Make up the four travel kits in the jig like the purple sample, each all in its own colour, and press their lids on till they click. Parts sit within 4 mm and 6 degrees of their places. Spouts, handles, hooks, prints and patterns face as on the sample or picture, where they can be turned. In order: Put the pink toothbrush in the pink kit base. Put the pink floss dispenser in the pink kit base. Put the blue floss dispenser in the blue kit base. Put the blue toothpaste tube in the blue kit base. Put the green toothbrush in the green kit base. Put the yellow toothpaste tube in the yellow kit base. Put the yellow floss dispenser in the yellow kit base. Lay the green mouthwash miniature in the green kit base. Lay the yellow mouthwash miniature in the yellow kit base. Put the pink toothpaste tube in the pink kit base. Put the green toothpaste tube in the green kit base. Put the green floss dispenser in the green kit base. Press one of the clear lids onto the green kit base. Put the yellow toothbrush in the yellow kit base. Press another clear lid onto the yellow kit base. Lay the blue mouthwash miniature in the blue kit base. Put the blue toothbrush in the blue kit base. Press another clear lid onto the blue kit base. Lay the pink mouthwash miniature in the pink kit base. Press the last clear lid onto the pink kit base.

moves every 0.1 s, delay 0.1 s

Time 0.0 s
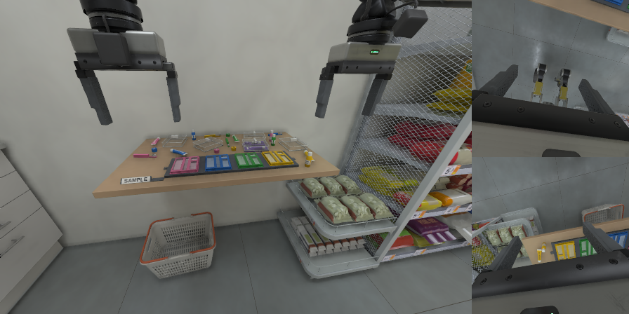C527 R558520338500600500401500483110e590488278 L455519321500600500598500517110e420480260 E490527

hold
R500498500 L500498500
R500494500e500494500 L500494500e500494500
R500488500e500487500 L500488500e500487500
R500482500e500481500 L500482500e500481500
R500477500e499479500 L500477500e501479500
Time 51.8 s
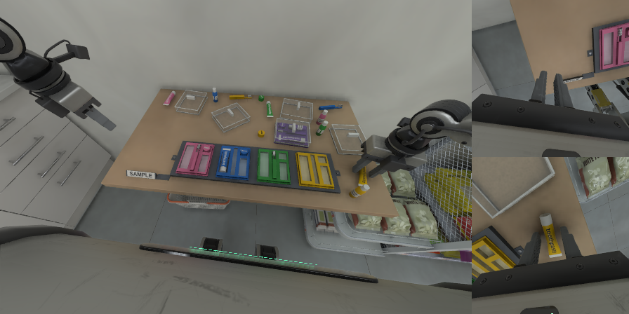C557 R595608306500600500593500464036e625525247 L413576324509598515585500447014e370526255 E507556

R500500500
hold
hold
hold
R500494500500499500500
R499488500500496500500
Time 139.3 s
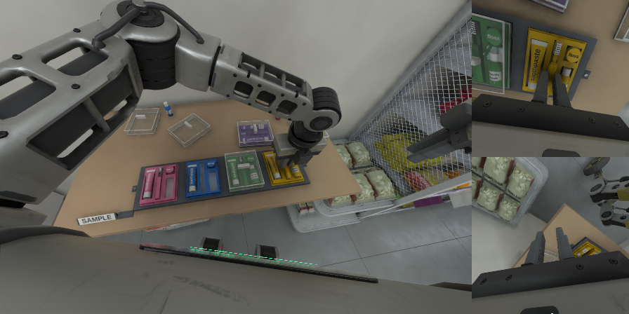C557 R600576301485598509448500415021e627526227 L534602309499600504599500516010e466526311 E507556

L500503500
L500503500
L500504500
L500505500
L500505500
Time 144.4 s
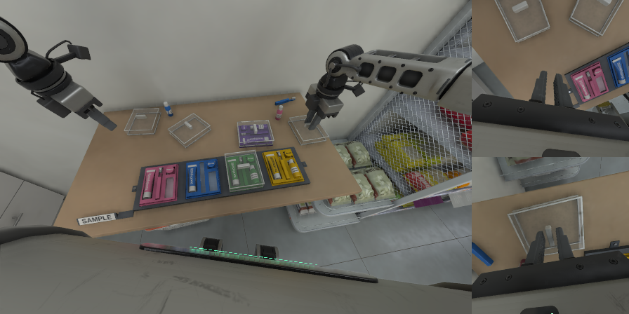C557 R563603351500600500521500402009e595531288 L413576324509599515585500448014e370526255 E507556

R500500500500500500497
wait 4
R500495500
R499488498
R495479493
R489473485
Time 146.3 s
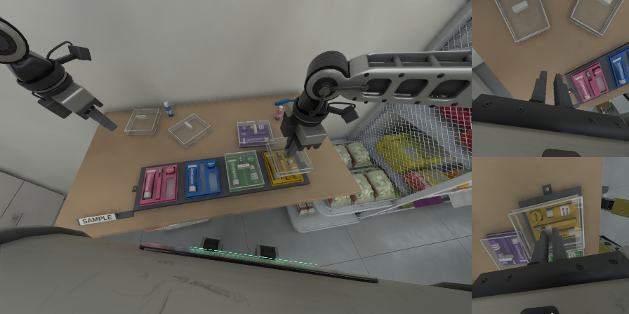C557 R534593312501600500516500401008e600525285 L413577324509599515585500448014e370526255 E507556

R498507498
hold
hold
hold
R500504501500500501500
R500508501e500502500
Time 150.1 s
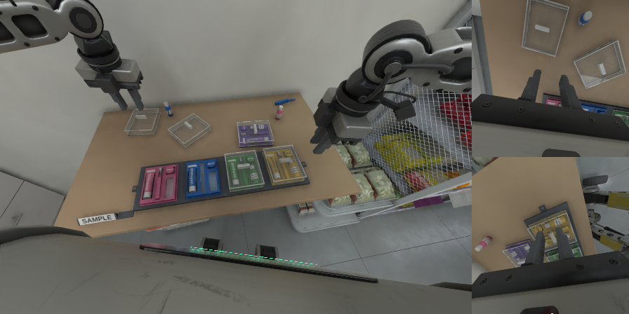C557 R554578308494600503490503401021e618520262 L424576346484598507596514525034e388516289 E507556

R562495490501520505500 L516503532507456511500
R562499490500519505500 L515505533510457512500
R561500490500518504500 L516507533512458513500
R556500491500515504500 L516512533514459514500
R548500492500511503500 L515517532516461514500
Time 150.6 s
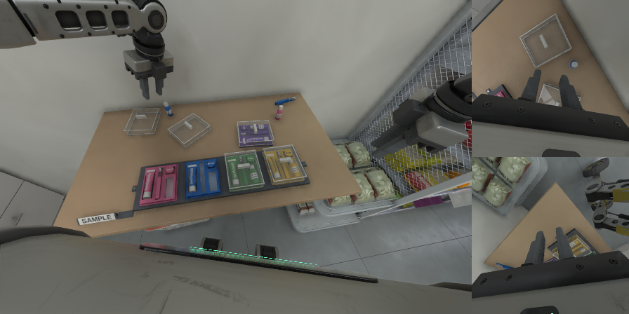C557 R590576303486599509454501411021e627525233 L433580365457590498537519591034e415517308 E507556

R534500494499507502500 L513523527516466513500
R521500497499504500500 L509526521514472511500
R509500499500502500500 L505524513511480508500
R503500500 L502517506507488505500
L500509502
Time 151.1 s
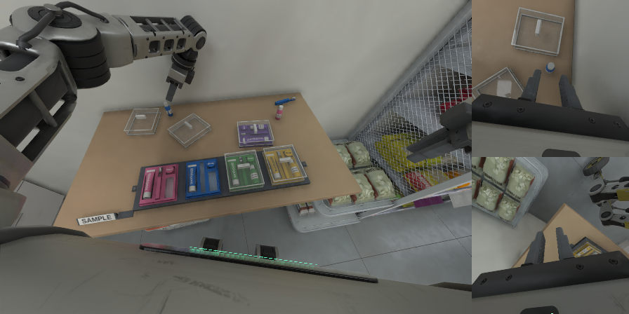C557 R600576301485598509448500415021e627526226 L437590374444582494492502600034e438529314 E507556

hold
L499501500501500500500
hold
hold
L497505499
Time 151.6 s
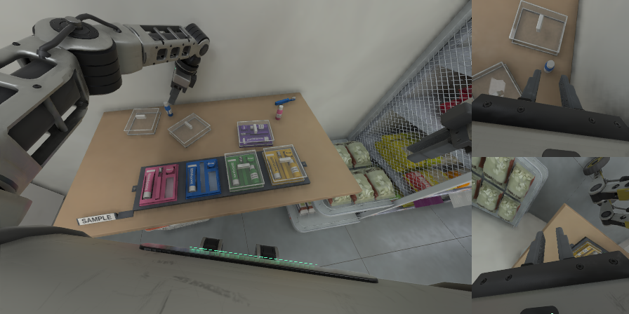C557 R600576301485598509448500415021e628526227 L437592374443582494489500599034e438530314 E507556

L494511499e498502500
L492517498
L491518498
L491518498
L493516499
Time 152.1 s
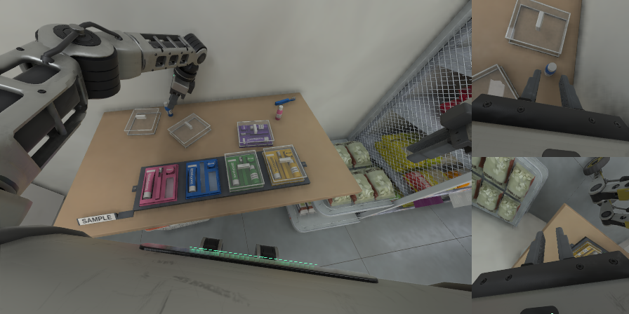C557 R600576301485598509448500415021e628526227 L434599373443582494489500599034e436533314 E507556

L495512499
L497507500
L498503500
hold
hold
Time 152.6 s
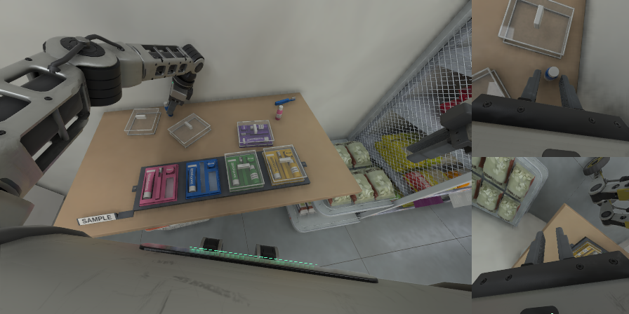C557 R600576301485598509448500415021e628526227 L432604373443582494489500599034e436535314 E507556

L500500500500500500484
hold
hold
L500500500500500500497
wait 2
L501494500499500500500
L502487498498501499500
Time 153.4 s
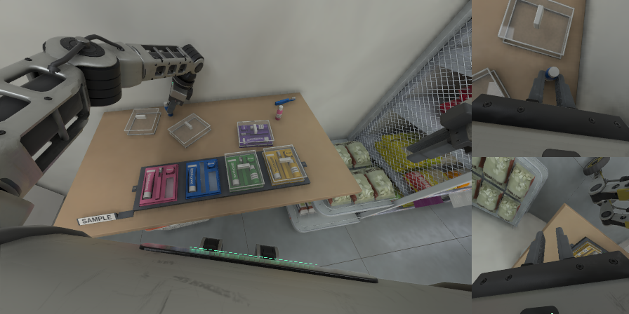C557 R600576301485598509448500415021e628526227 L432603373443582494489500599020e436535314 E507556

L507478490493504496500
L512474479487508493500
L521478466480512489500e479479498
L528486456476516485500
L532493450473518481500
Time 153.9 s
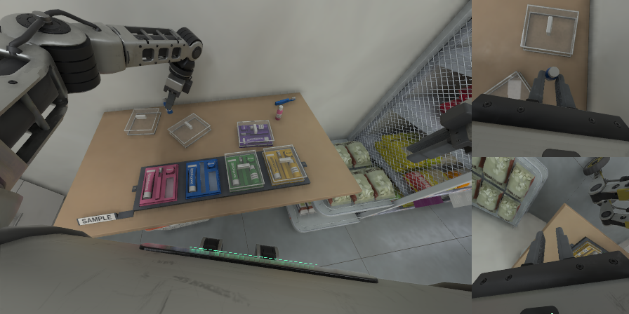C557 R600576301485598509448500415021e628526227 L439593362452586483505522597020e427526313 E507556

L533498448471520478500
L533501448471521475500
L533501448472521472500e485510495
L532500448473521469500e486513495
L533500448475521468500e488518495
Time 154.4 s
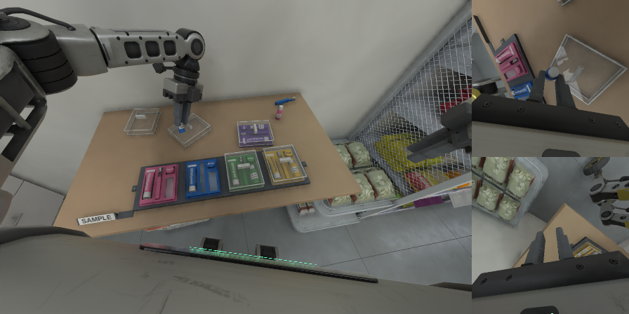C557 R600576301485598509448500415021e627526227 L457591333482584449561550561020e418530310 E507556

L533501448477519467500e489522494
L533502448479517467500e491524494
L533502448482515467500e490524492
L532504449485513469500
L528512458488510474500
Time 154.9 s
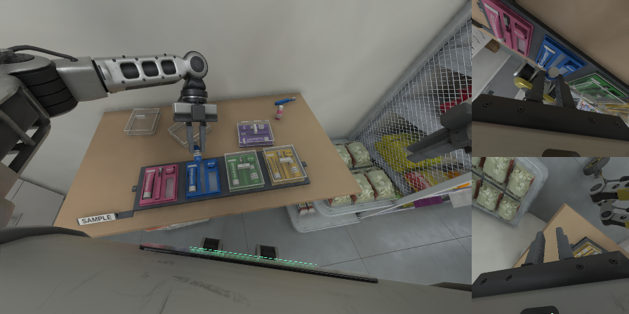C557 R600576301485598509448500415021e628526227 L473592308505568427594521526020e413542307 E507556

L521520469491507481500
L512520482495503489500
L504516493498501495500
L500509499
hold
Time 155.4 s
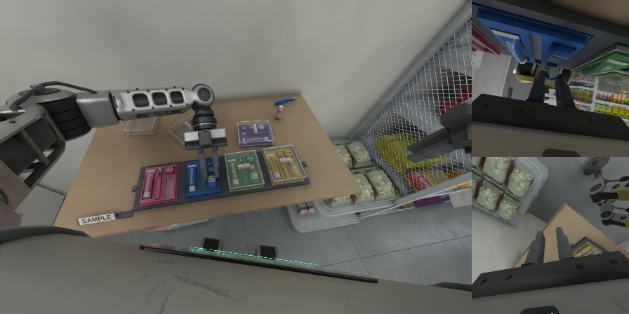C557 R600576301485598509448500415021e628526227 L480600297513557419599500516020e414551304 E507556

hold
hold
L501501501
L501501501500499500500
L501502500
L500502500
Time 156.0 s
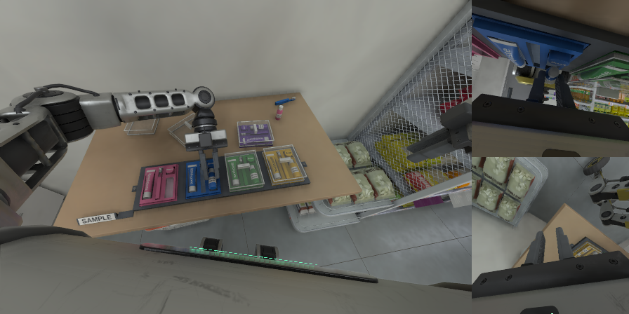C557 R600576301485598509448500415021e628526227 L481601297514557419599500517020e414551304 E507556

L500503500
L500503500
L500504500
L500504500
L500503500
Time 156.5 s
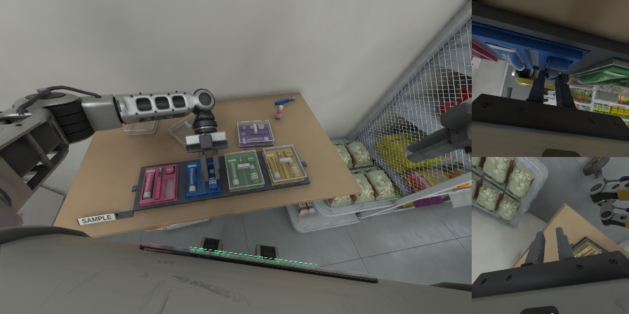C557 R600576301485598509448500415021e628526227 L481603297514557419599500517020e415552304 E507556

hold
hold
hold
L500500500500500500504
hold
hold
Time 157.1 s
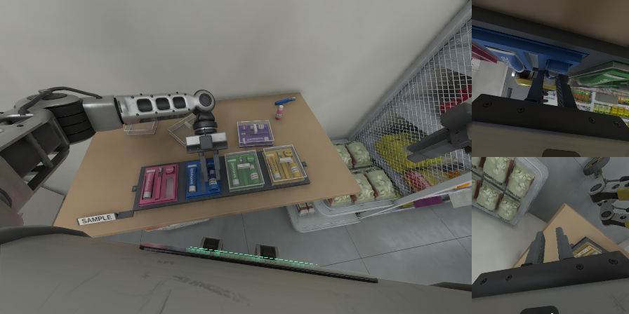C557 R600576301485598509448500415021e628526227 L481603297514557419599500517024e415552304 E507556

hold
L500496500
L500488500
L500476500
L500464500
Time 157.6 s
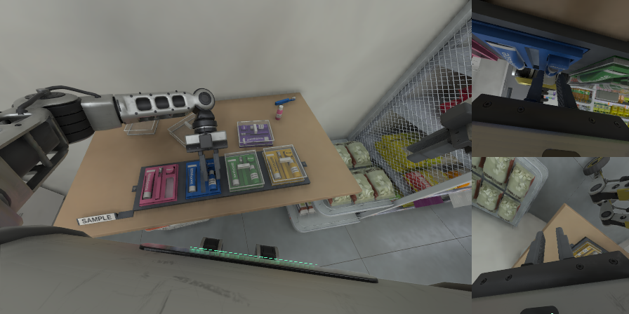C557 R600576301485598509448500415021e628526227 L481600297514557419599500517024e413550304 E507556

L500462500e495481504
L500470500
L500483500
L500493500
hold
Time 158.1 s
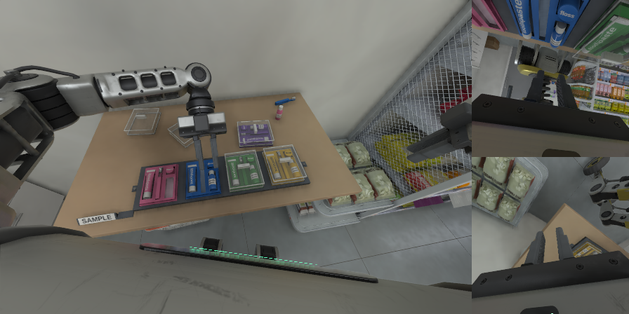C557 R600576301485598509448500415021e628526227 L481585297514557419599500517024e411544305 E507556

hold
B500500501
B500500510
B500500527
R499500501 B500500545
B500500558
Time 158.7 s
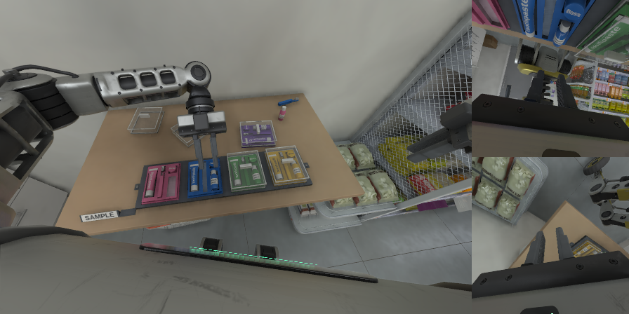C557 R600576301485598509448500415021e627526227 L481585297514557419599500517024e411544305 E507556

R499500501 L499500500 B500500563
B500500561
B500500553
B500500538
B500500520
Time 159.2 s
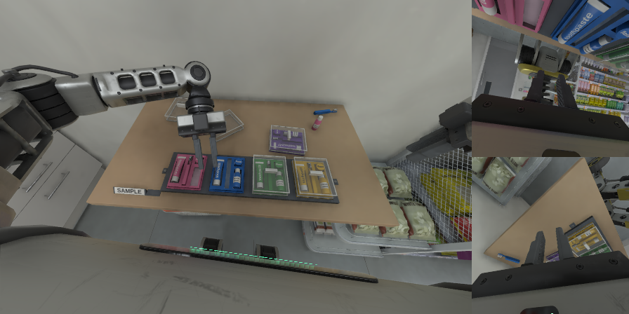C557 R600576301485598509448500415021e628526227 L480585297514557419599500517024e411544305 E507556

R501500499 L501500500 B504500512
B512500522
B521501537
B525501545
B522501539
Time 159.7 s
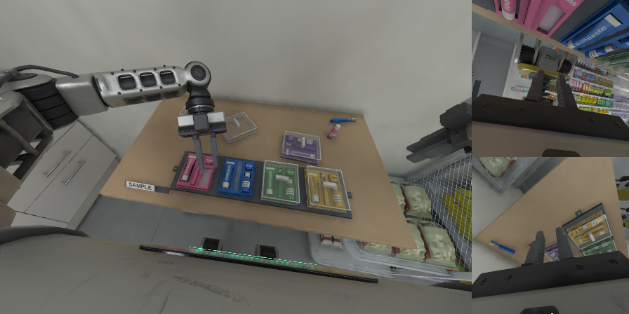C557 R600576301485598509448500415021e628526227 L481585297514557419599500517024e411544305 E507556

B512500523
hold
hold
R501500499
hold
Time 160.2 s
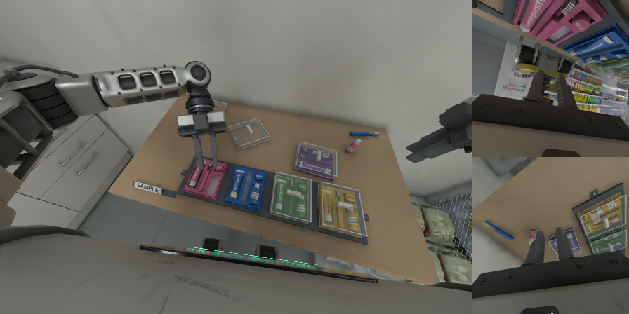C557 R600576301485598509448500415021e627526227 L481585297514557419599500517024e411544305 E507556

R500500500
hold
hold
R501500505500499500500 L499494501502501499500
R502500512500498499500 L496487502504501498500
R504501524500495498500 L485479506509503496500
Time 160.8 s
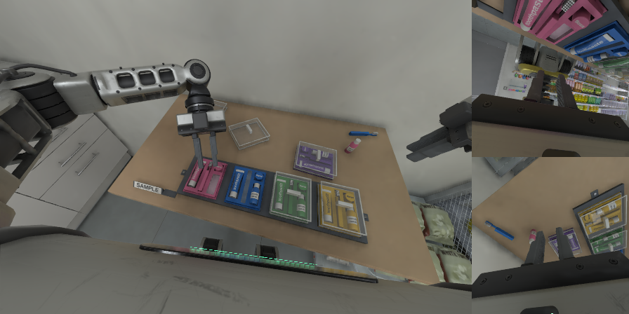C557 R601576305486599509450500414021e627525229 L479582298514560422599497515024e410542305 E507556

R506501534500492497503 L473475511515505495500
R507503545499488496500 L458478517521508493500
R509506552499486495500 L449485520525511491500
R509511554499484494500 L443493522528513492500
R509517553499482493500 L443497523530514493500
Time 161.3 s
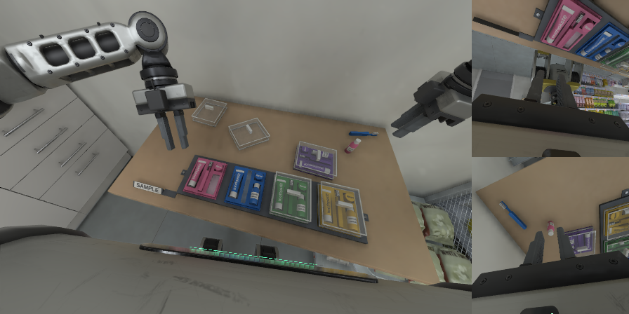C557 R605579327491599504469501405024e623524254 L458573306513584448598482496024e391532294 E507556

R509525548499482494500e475502552 L443499523531516494500
R508533542499484495500 L443500523531517496500
R506536530499487495500 L443500523529517498500
R504536518499490496500 L444500523527516500500
R502527508500494497500 L449501520523513501500
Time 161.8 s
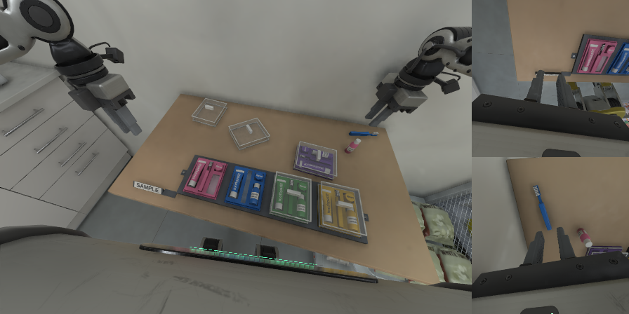C557 R608597346499600500497500400024e610529275 L424573319510599500589491456024e373528267 E507556

R501517503500497499500 L457503517518510502500
R501508501 L471506512512507502500
L484509506506504501500
L494506502
hold
